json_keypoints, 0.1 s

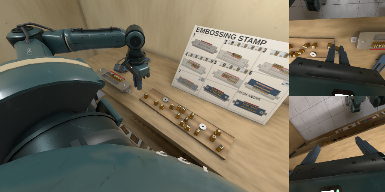R 260 -404 257, 0 0 -100, 0 100 0, 110. L 321 384 82, 0 -1 -100, 10 99 -1, 13. Base. Head 49 47. Camera 81 61 442, 45 52 -73, 76 -65 0
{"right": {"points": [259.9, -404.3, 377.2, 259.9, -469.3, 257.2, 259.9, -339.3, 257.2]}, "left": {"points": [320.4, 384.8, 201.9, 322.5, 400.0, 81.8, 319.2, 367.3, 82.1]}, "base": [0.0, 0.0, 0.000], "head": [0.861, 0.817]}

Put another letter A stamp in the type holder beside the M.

{"right": {"points": [259.8, -404.3, 377.3, 259.8, -469.4, 257.3, 259.8, -339.4, 257.2]}, "left": {"points": [315.7, 440.3, 201.9, 319.8, 449.7, 82.0, 311.8, 431.4, 81.9]}, "base": [-0.1, 0.1, 0.000]}
